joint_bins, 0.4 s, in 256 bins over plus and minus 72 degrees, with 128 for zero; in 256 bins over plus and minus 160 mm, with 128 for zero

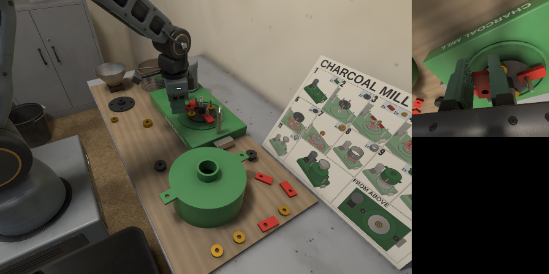R joints -16 20 113 0 47 32, 457 112 125, 0 0 -100, 27 96 0, 21. Torso joints 474. Base. Camera 243 -420 521, 37 64 -67, 87 -50 1

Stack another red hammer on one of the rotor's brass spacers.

127 130 121 128 133 107 0 128 128 128 128
